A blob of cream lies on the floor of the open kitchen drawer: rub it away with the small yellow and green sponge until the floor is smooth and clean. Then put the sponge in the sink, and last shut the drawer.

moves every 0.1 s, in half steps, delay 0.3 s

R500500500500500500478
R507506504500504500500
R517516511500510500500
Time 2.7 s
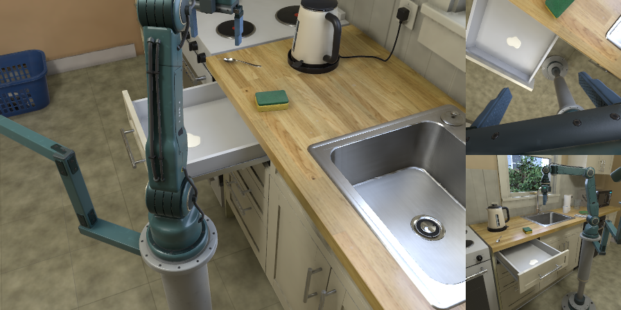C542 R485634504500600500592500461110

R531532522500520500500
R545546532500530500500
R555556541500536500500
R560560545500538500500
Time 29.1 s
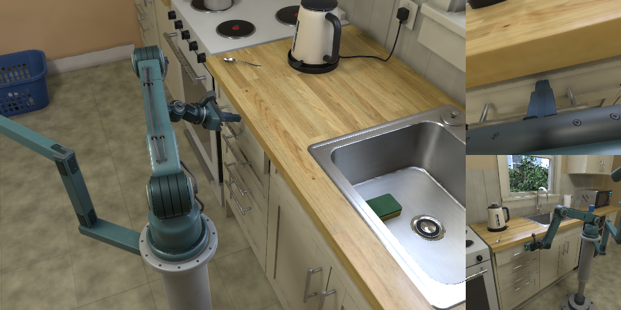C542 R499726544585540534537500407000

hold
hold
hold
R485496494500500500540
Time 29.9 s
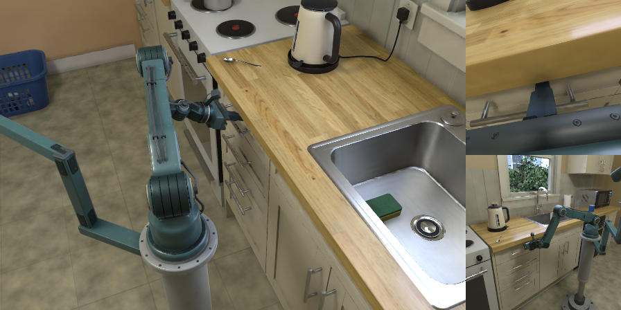C542 R501726544585541534537500407002

R424476469500500500527
R440482476
R461486484
R481494492
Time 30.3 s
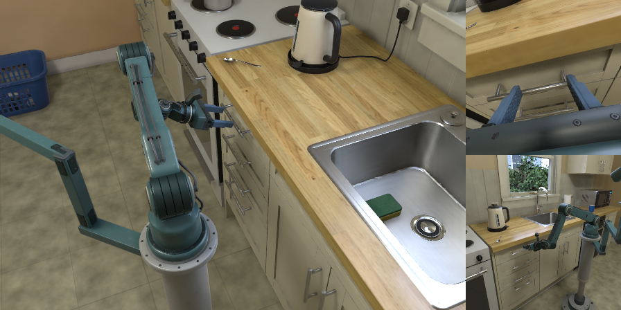C542 R486721539585541534538500407080

hold
hold
R500500500
hold
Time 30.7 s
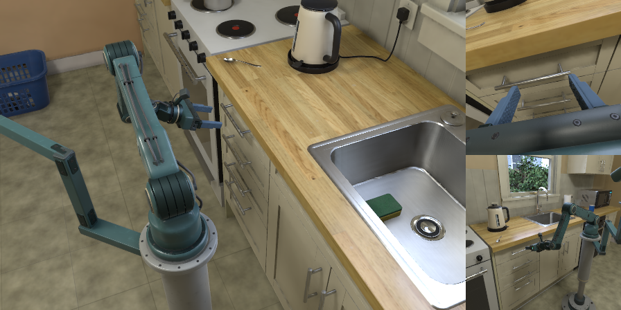C542 R479719536585540534537500407080

hold
hold
hold
hold
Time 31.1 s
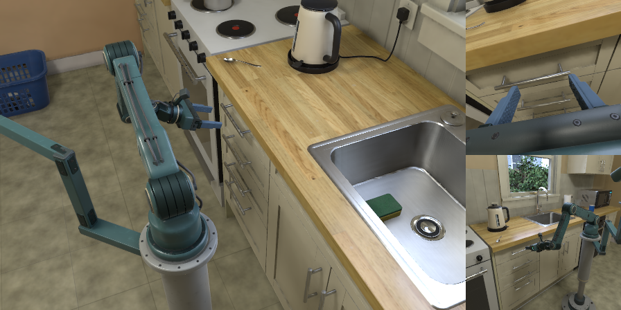C542 R479719536585540534537500407080

hold
hold
hold
hold
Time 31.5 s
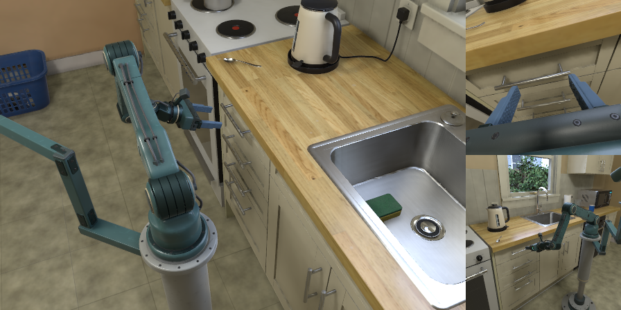C542 R479719536585541534537500407080

hold
hold
hold
hold
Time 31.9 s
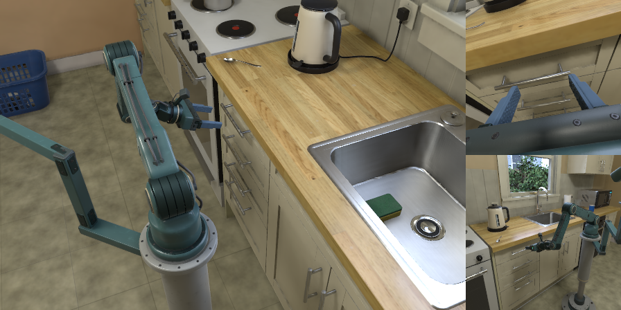C542 R479719536585541534537500407080

hold
hold
hold
hold
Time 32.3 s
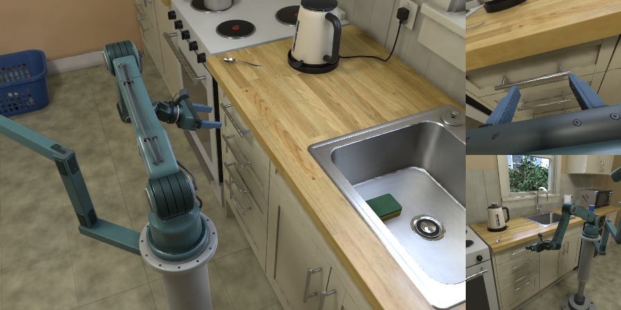C542 R479719536585541534537500407080

done
